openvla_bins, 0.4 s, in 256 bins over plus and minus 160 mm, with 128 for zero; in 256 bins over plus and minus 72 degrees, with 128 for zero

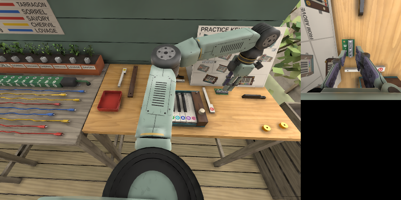R 396 -76 617, 0 62 79, -6 78 -62, 28. Base. Camera 496, 0 -62 -78

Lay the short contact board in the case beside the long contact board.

128 133 137 128 128 128 59 128 128 128
